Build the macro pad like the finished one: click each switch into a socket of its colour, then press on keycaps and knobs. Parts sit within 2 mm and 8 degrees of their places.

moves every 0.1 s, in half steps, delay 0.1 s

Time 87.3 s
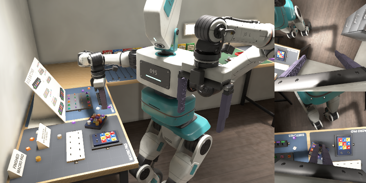C525 R458647512510600502508501400015e421601579 L544592397500600500564500424128e609542431

R529514373498482498500e504498366
R524528370496482499500e517508373
R521550382496484501500e522522396
R517560399498486502500e527526414
R510552435498490500500e520520447
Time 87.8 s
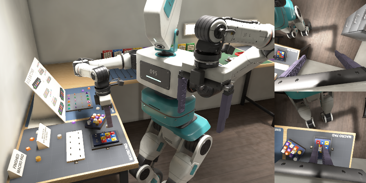C525 R466654479510599503524501403015e423602544 L544592397500600500564500423128e609542431

R502534470
R498518491
R498510498
R498506500
hold
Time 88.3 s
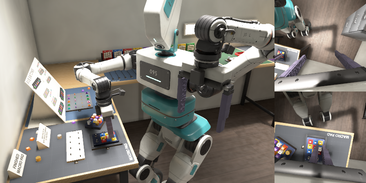C525 R467661472510599503527500404015e426605536 L544592397500600500564500423128e609542431

hold
R500500500
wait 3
R500506500
R502510500
R500510502
R500510500
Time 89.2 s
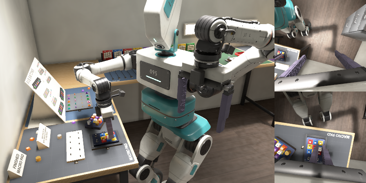C525 R467663472510599503527500404015e426606537 L544592397500600500564500423128e609542431

R500512500
R500516500
R500520500
R500526500
R500526500
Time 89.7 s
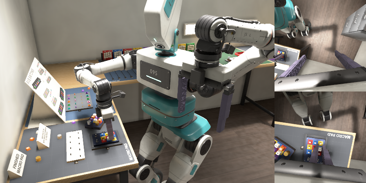C525 R467664472509600502527500404015e426606537 L544592397500600500564500423128e609542431

R500524500
R500514500
R500504500
R500500500
hold
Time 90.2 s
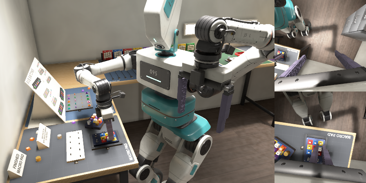C525 R467664472510599503527500404015e426607537 L544592397500600500564500423128e609543431

hold
hold
R500500500500498500510
R500500500500498500505
hold
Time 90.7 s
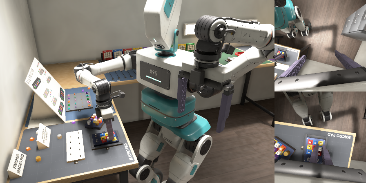C525 R467664472510599503528500404024e426607537 L544592397500600500564500423128e609542431

hold
hold
R500502500
hold
hold
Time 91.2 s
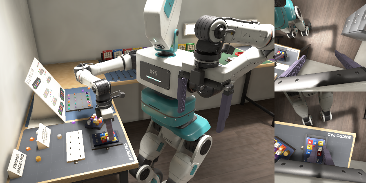C525 R467664472510599503528500404020e426607537 L544592397500600500564500423128e609542431

hold
R498490500500502500500
R494476499500506500500
R472456496500522498500
R444442494501542494511
R414454490500566490500
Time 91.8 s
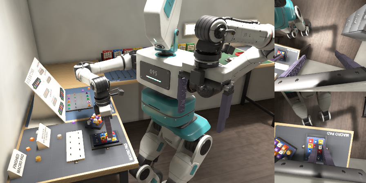C525 R462657472511599502516500401020e425603539 L544592397500600500564500423128e609542431

R393474485499584487500
R381490485497592487500
R379498484494594489500
R379500484491594492500
R379500484489594494500
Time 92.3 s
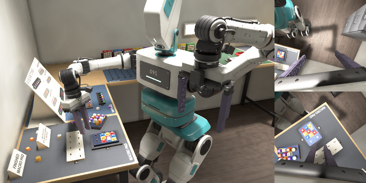C525 R435652468519597488445501416031e422602549 L544592397500600500564500423128e609542431

R379502484487594493500
R379502484487594495500
R377500484486596499500
R379500484485596503500
R379508482487594505500
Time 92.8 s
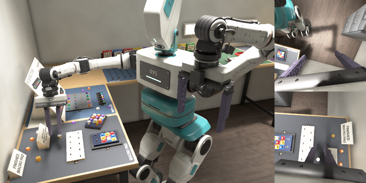C525 R398652463500593464400501501031e420604558 L544592397500600500564500423128e609542431

R381520483487592505500
R397536484488580508500
R421550487492562509500
R453542492496538507500
R480526496499516504500
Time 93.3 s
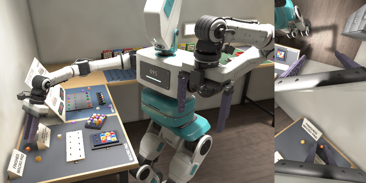C525 R372659460472590466424501565031e422606551 L544592397500600500564500423128e609542431

R495510497500504502500
R500504498
hold
hold
hold
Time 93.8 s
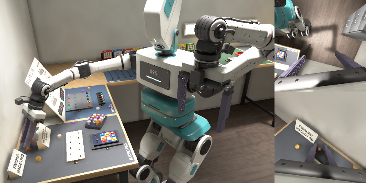C525 R370663459468589467429500570031e422607550 L544592397500600500564500423128e609542431

R500510498500502500494
R503520497500504500500
R503524497500504500500
R502522498
R502514500
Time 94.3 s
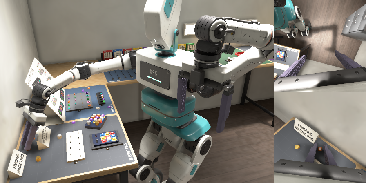C525 R370666459467589468430500572031e422609549 L544592397500600500564500423128e609542431

R500506500
R500502500
hold
R500500500500500500476
hold
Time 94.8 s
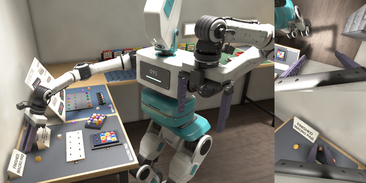C525 R370668459467589468431500572025e423610549 L544592397500600500564500423128e609542431

hold
hold
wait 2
R500490500
R502476498
R510446500500502500500
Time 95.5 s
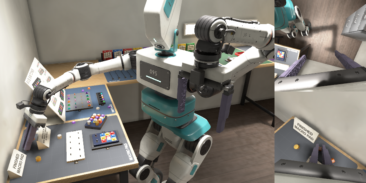C525 R370666459467589468431500572014e422609549 L544592397500600500564500423128e609542431

R524422503500504500500
R560424509500510500500
R594440512500516500500
R618466513500520500500
R630490514500522498500e499490506
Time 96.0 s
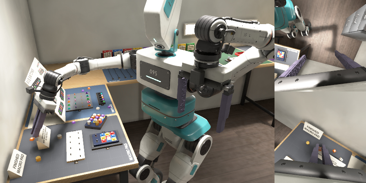C525 R386649461463588471438500578014e421603553 L544592397500600500564500423128e609542431

R634502514502522498500
R634502516502522498500
R635502517500522498500
R636504515501522496500e511494447
R636508513501522496500e517470432
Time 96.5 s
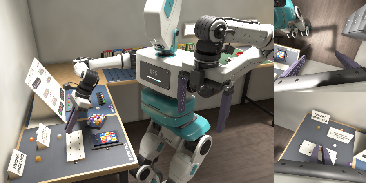C525 R423649465458588478455500589014e422602550 L544592397500600500564500424128e609542431

R634516514502522498500e524440427
R620536513502520498500e533436423
R599552513502518498500e536460428
R564546508e527476453
R530530504500504498500e510490482
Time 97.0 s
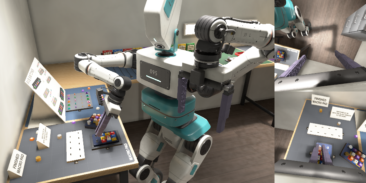C525 R455658469455588487472499596014e430589528 L544592397500600500564500424128e609542431

R510516502e503498495
R502510500
R500506498
hold
hold
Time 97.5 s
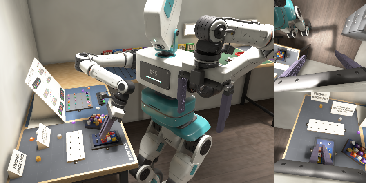C525 R456661469455589488473500596014e431589527 L544592397500600500564500423128e608543431

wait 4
R500504500
R500510502
R500510500
R500510500
R500512500
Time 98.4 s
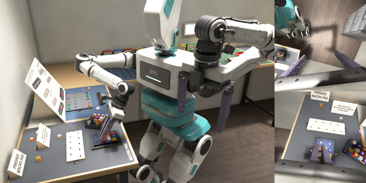C525 R456662469455589488473500596014e431590527 L544592397500600500564500423128e609543431

R500516500
R500520500
R500526500
R500526500
R500524500
